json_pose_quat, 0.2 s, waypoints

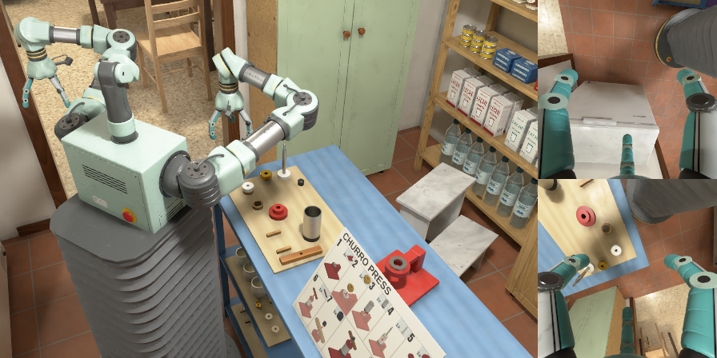R 430 -39 300, -1 0 -100, -3 100 0, 115, tips 0 -66 147, 56 32 147, -56 32 147. L 223 563 348, 0 0 -100, 0 -100 0, 142, tips 0 82 147, 71 -41 147, -71 -41 147. Base. Camera -704 -867 1246, 66 40 -64, 51 -86 -1
{"right": {"position": [0.430, -0.039, 0.300], "rotation": [0.004, 0.015, -1.000, 0.000], "gripper": 0.115, "thumb": [0.000, -0.066, 0.147], "index": [0.056, 0.032, 0.147], "middle": [-0.056, 0.032, 0.147]}, "left": {"position": [0.223, 0.563, 0.348], "rotation": [0.000, 1.000, 0.000, -0.001], "gripper": 0.142, "thumb": [0.000, 0.082, 0.147], "index": [0.071, -0.041, 0.147], "middle": [-0.071, -0.041, 0.147]}, "base": [0.000, 0.000, 0.000]}

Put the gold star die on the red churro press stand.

{"right": {"position": [0.479, -0.054, 0.254], "rotation": [0.000, 0.035, -0.999, 0.000], "gripper": 0.100, "thumb": [0.000, -0.061, 0.147], "index": [0.047, 0.027, 0.147], "middle": [-0.047, 0.027, 0.147]}, "left": {"position": [0.223, 0.564, 0.347], "rotation": [0.000, 1.000, 0.000, 0.000]}, "base": [0.000, 0.000, 0.001]}
